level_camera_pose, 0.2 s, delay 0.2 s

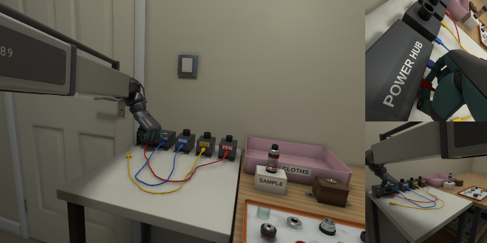R -114 283 807, -11 99 6, 91 12 -41, 0, tips 16 35 105, 19 60 103, 7 32 70, -8 29 64, -17 31 57. Base. Camera 302, 1 22 98, 100 -6 0
R471571452489599506591512459000t500500500i500500500m500500500r500500500l500500500 B500500500

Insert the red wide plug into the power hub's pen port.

R472571453485599508590516459000t506521487i504483488r500500499l501500501
